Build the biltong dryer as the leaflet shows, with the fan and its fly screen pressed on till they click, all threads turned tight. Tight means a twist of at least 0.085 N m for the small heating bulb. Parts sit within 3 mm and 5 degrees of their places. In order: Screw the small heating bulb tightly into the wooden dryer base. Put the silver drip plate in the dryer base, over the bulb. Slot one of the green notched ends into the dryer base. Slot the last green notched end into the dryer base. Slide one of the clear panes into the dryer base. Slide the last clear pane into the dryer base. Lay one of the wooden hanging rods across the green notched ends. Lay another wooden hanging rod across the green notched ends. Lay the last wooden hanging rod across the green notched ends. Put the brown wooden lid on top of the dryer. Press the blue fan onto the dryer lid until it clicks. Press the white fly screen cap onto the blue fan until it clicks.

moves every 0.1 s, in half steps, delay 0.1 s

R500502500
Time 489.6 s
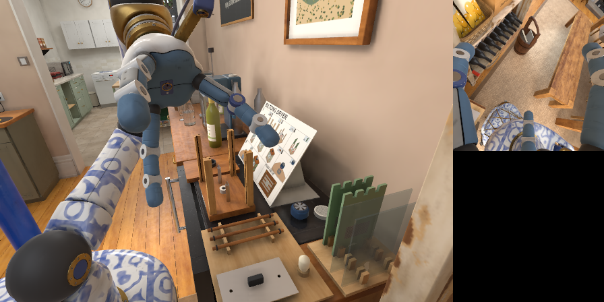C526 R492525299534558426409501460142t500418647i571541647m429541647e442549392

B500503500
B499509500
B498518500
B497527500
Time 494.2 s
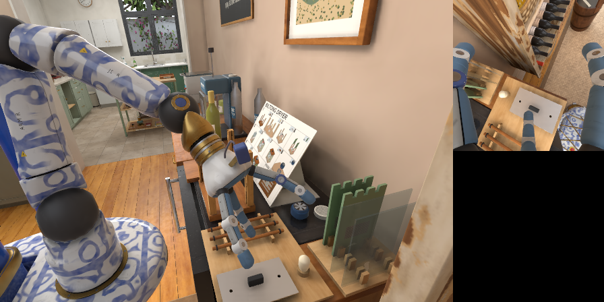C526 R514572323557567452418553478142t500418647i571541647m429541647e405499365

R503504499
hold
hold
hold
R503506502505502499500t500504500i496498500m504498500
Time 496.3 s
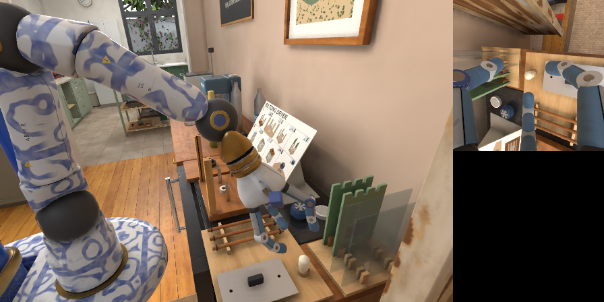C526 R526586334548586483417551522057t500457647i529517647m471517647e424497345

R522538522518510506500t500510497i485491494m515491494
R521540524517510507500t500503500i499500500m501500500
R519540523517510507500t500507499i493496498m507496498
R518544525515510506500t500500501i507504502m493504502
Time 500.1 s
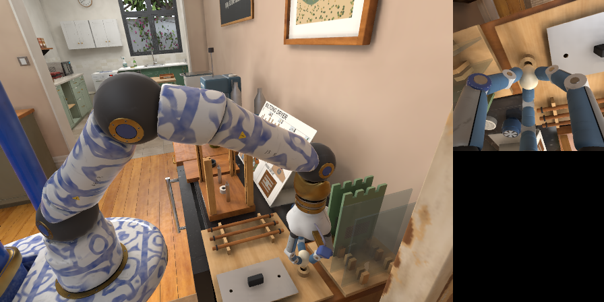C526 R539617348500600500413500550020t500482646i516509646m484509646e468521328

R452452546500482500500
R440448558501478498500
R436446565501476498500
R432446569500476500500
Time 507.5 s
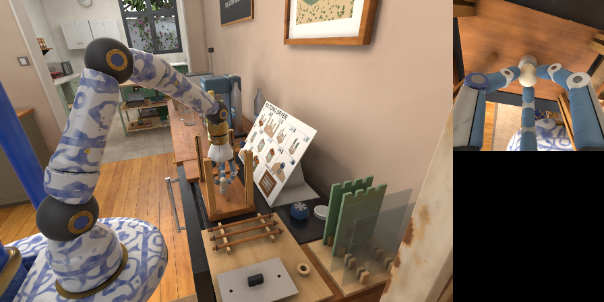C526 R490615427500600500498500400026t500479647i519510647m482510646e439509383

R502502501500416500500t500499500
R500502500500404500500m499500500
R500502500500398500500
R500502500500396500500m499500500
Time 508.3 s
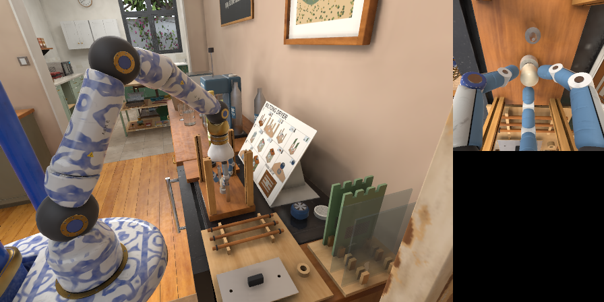C526 R490615427500600500599500488030t500476647i520512647m480511646e444509378

R500502500498398499500
R500502500500398500500
R500504500500398500500
R500504500500398500500
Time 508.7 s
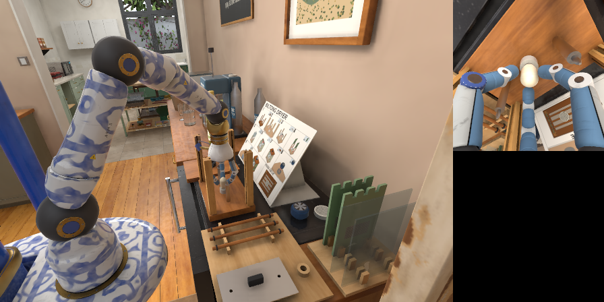C526 R490615427500600500579500561030t500476647i520512647m480511646e447509375

R500502500500398500500
R500502500500400500500
R498502499500398500500
R500502500500396500500
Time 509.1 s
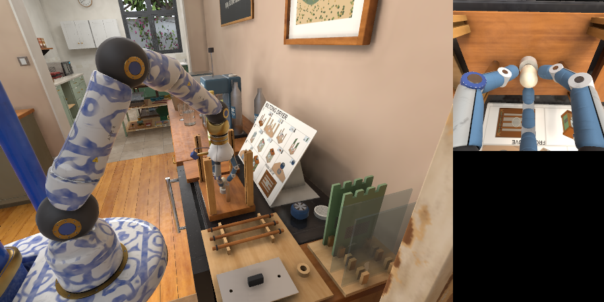C526 R490615427500600500524500597030t500476647i520512647m480511646e450510372

R500502500500398500500
R500502500500400500500
R500502500500410500500
R500504500501428498500t500503500i497498500m502499500
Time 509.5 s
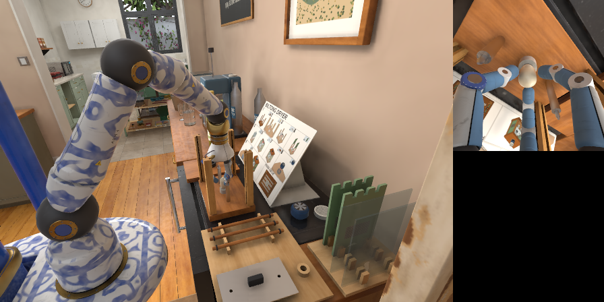C526 R490615427500600500442500582030t500476647i520512647m480511646e454511369

R500506500501458498500t500505500i496497500m504498500
R498508499500486500500t500505500i495497500
Rt500505500i495497500m504498500
R500504500500506500500t500500499i495497500m499500500
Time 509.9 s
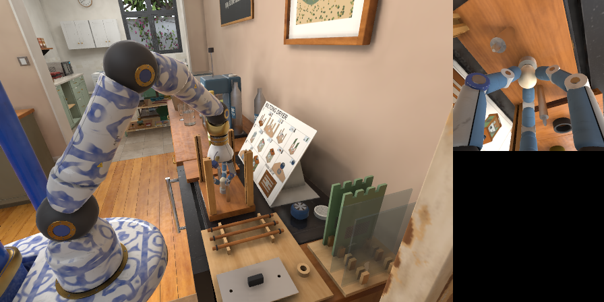C526 R490616427500600500423500564023t500480647i516509647m483510647e456511367

R500504500500532500500t500502499i498499499m501499499
R500504500500560500500t500508497i492495495m509495496
R498504499500586500500t500513495i485492491m515491492
R498502499500600500500t500516492i480490488m519488489
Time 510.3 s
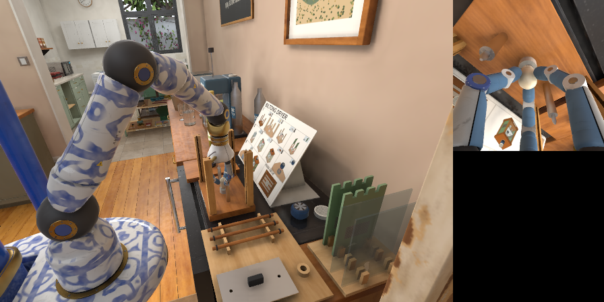C526 R490616427500600500446500584020t500481647i515507647m484510646e455511369

R500502500500606500500t500515493
R500502500500606500500i481491489m519488489
R501502498502606501500
R501502498502604501500
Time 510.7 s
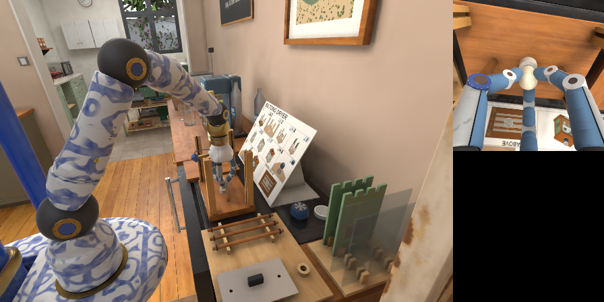C526 R490616427500600500522500598019t500483646i514508646m484510646e451510372

R499502497500604500500
R499502497500606500500
R499502497500606500500
R499502497499606502500
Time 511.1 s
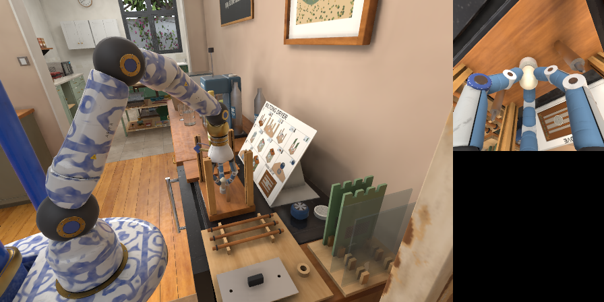C526 R490616428500600500585500553019t500483646i515508646m485511646e447509375

R499502497499606502500t500513494m518486489
R500502496500606500500i479492489
R500502496500606500500
R500502496500606500500
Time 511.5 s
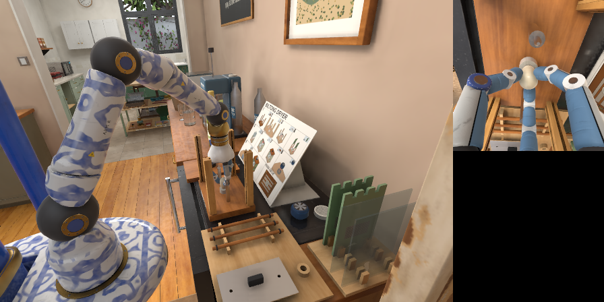C526 R490616428500600500597500476019t500483646i515508647m485510646e444509379

R500502496500606500500
R498502496500604500500
R498502496500606500500t500514493i478493488m517487489
R498502496499604502500
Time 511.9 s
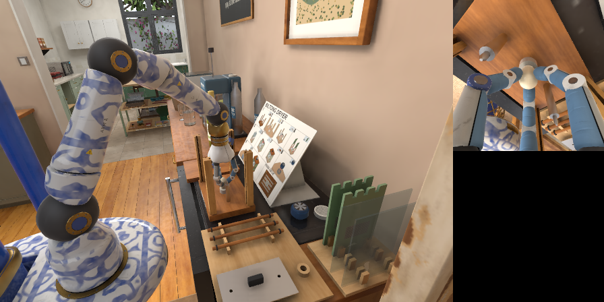C526 R491616428500600500559500420019t500483646i515508647m485510646e441509382

R498502496499592502500
R498500496500574500500
R498500496500544500500
hold
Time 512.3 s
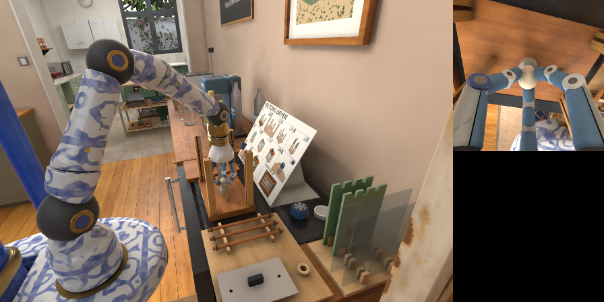C526 R491616427500600500491500400019t500482647i515507646m485509646e438510385

R498500496500502500500
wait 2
Rt500511495i484494492m513490493
R497498498t500504499i494498498m505497498
Rt500499500i501500500m500501500
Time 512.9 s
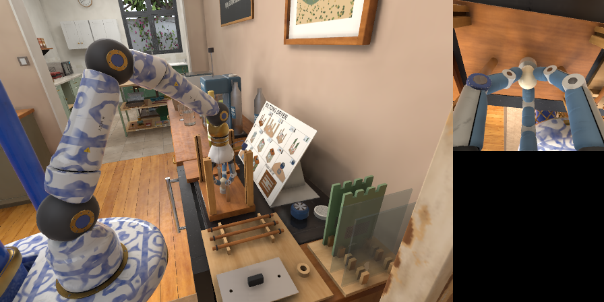C526 R491616427500600501487501401019t500482647i514507646m484509646e438510385

R498500499500496500500i501501500m499501500
R498500499499484502500t500499499i501501499m498501499
R498498499499470502500t500498499i501501499
R499500497500452500500t500497500i502502500m497501500
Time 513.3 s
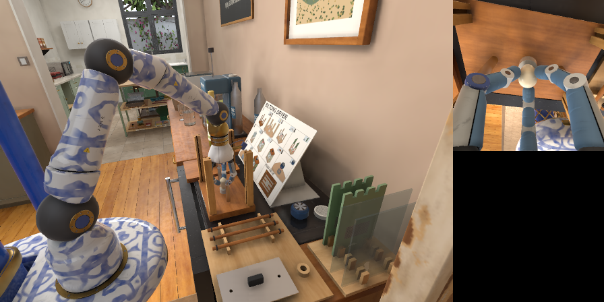C526 R490616427500600500492500400024t500479647i517508647m483510646e438510385

R500500500501434498500t500497500i502502500m498501501
R500502500498416499500t500499500m499501500
R500502500498406499500i502502500
R500502500500400500500m499500500
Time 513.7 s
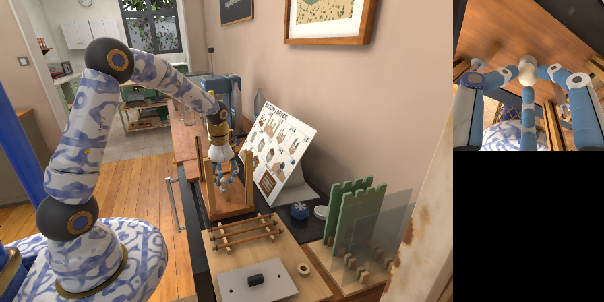C526 R490615427500600500531500405029t500476647i519510647m481511646e440509383

R500502500500398500500
R500502500500396500500
R500502500500398500500
R500502500500398500500m500501500
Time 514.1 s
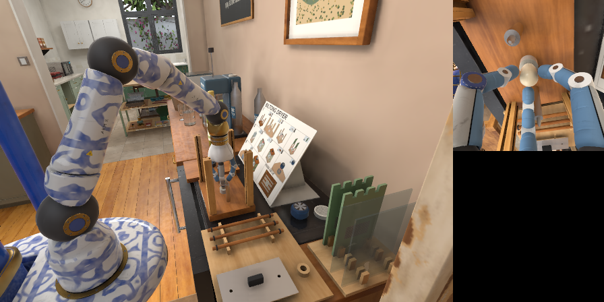C526 R490615427500600500592500460030t500477647i520511647m480511646e443509380

R500502500500398500500
R500502500500398500500
R500504500500398500500
R500504500500398500500
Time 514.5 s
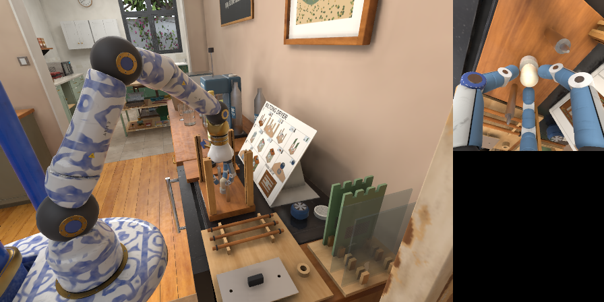C526 R490615427500600500593500536031t500477647i520512647m480512646e446509377

R500502500500396500500
R498502499498398499500
R500502500498398499500
R500502500500398500500
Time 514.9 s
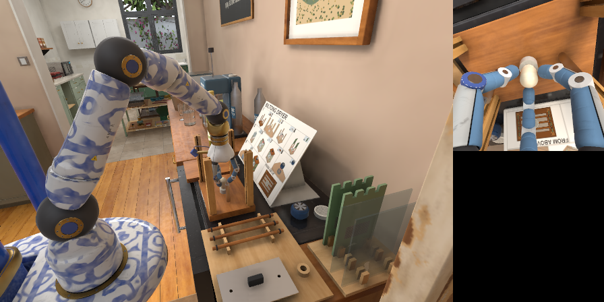C526 R490615427500600500542500591031t500477647i520512647m480512646e449510374

R500502500500398500500
R500502500500398500500
R500502500500398500500
R500502500500410500500e518504478
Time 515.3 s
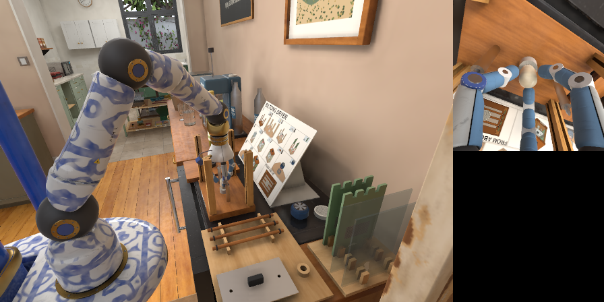C526 R490615427500600500466500594031t500477647i520512647m480512646e453510370

R500504500501428498500t500503500i497499500m501499500
R500506500501458498500t500505500i495497500m503498500
R498508499500486500500t500505500
Rt500505500i495497500m504498500
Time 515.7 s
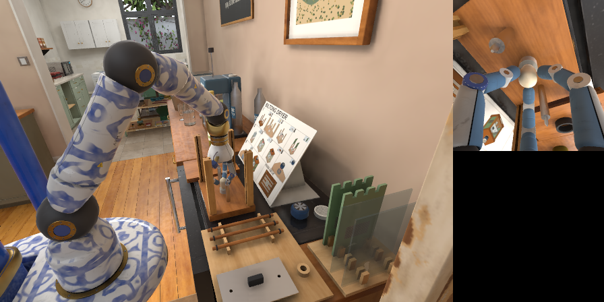C526 R490616427500600500424500564027t500479647i518511647m481511646e456512367

R500504500500506500500t500500499i495497500m504498501
R500502500500532500500t500502499i498499499m500499500
R500504500500560500500t500508497i492495495m507495496
R498504499502586501500t500514494i484492490m514491491
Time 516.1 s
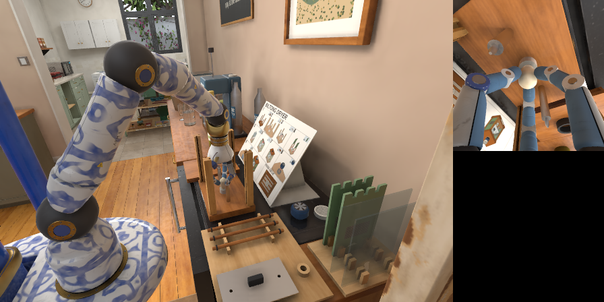C526 R490616427500600500429500571022t500480647i516508648m483510647e456512368

R500502500502600501500t500516493i480490488m518488489
R500502500500604500500
R500502500500606500500
R500502500500606500500
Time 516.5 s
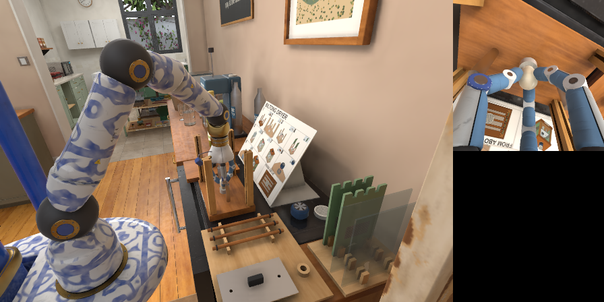C526 R490616427500600500482500598019t500483646i515508646m484510646e452510371

R501500498500606500500m518488489
R501500498500606500500
R501502498502604501500
R501502498502604501500
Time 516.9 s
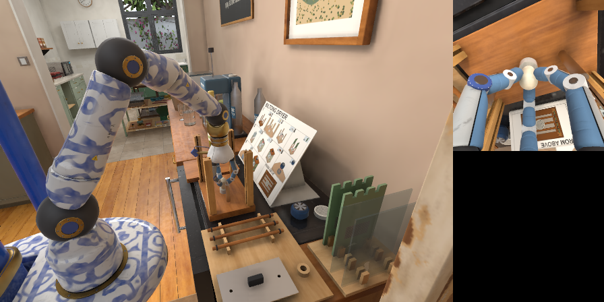C526 R490616427500600500566500575019t500483646i515508646m484510646e448510375

R499500497500606500500
R499500497500606500500
R500502496500606500500
R500502496500606500500
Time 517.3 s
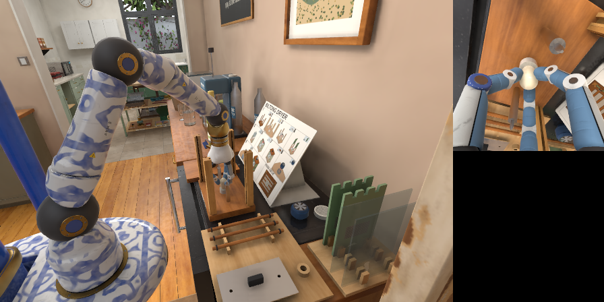C526 R490617428500600500600500506019t500483646i515508646m485511646e445509378

R500500496500606500500t500514493i480492489m516487489
R500500496500606500500
R500502496500606500500
R498502496500606500500
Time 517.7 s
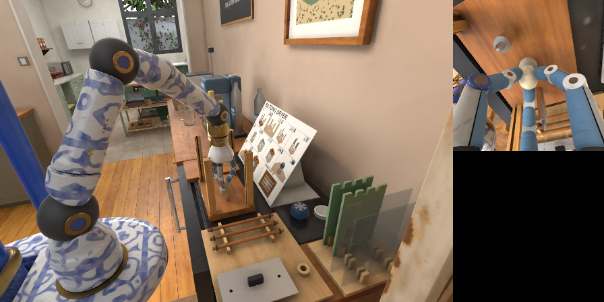C526 R491617428500600500574500433019t500483646i515507646m485510646e442509381

R499500497500604500500
R499500497500592500500i477495489m513485490
R499500497500576500500i476498488
R499500495500544500500i476500489m510480491
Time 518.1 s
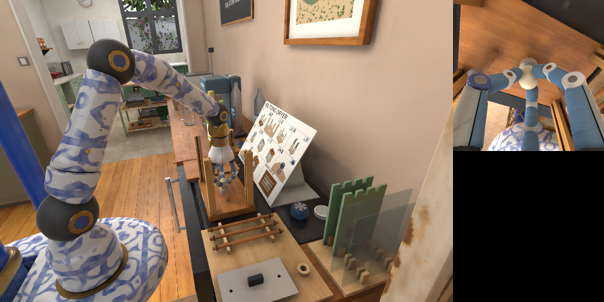C526 R491617427500600500508500400019t500483646i517503646m489514645e439510384

R498500496499516502500i476503489m509478490
Ri476505490m508477490
hold
Rt500511495i482502492m509483492
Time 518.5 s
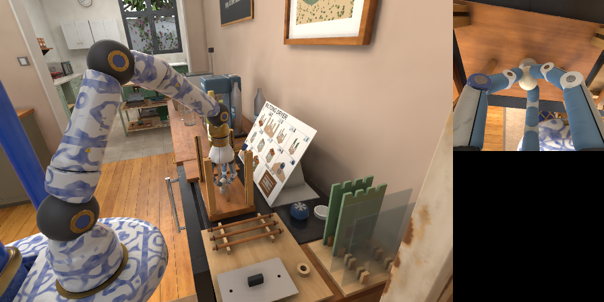C526 R491617427500600500488500401018t500483646i516501645m489515645e438510385

Rt500504498i494501498m503495498
R498498496t500499500i501500500m499500500
Rt500499500i501501500m498500500
Rt500499500i501502500m498501500
Rt500499500i501502500m498501500
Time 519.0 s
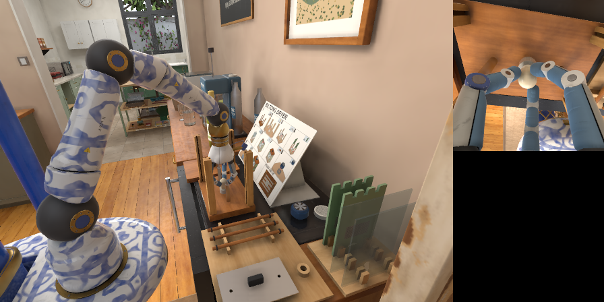C526 R491616427500600500488500401023t500480647i519501646m488515645e438510385

R498502499t500497499i502503500m497502500
Rm498501500
hold
Ri501504500m498498501
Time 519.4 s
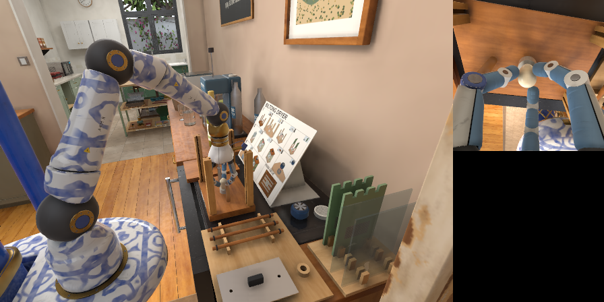C526 R490616427500600500488500401027t500477646i520503646m485517645e438510385

R497502501i500506500m496496501
Ri500506501m496496501
Ri500504501
Rm498499500
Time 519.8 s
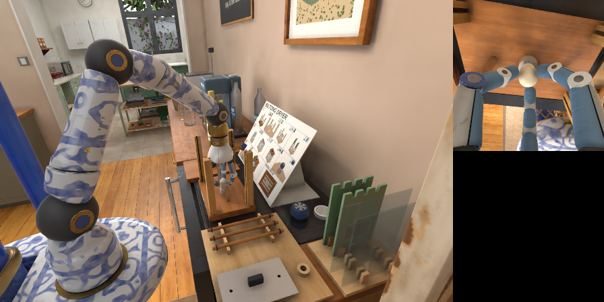C526 R490616427500600500488500401029t500477646i520509646m482513646e438510385

Ri500502500
R500488500
R500462500
R498434499t500499500i501501500m498500500
R499412497498500499500
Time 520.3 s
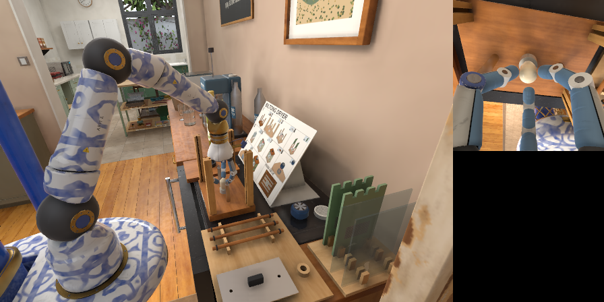C526 R490612427500600500488500401031t500477646i520512647m480512646e437509384

R504400486496498500500
R509398473492494498500
R514406457488490497500
R518418441484488495500
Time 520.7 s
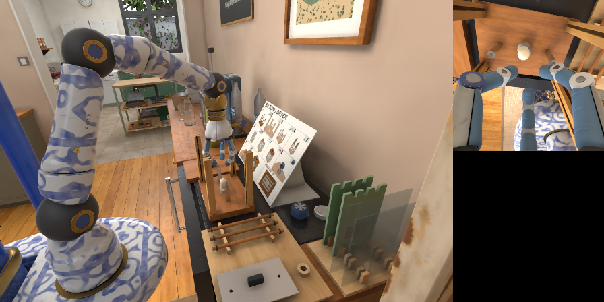C526 R491594425501600498490498401033t500476646i521512647m479512646e432504376

R526436425482486494500
R528454410482486494500
R527480400485486494500
R524504396489486491500
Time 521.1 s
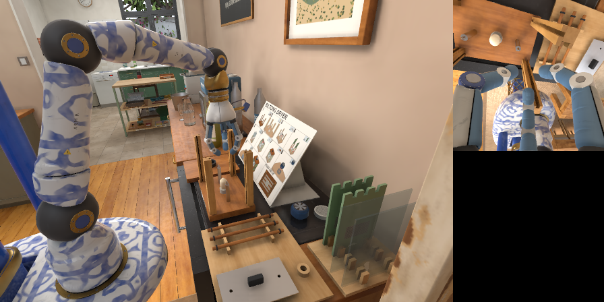C526 R495577411505599488499488401033t500476646i521512647m478512646e429501369

R522524395492486490500
R520538398494488490500
R518548402497490489500
R516552405499492490500
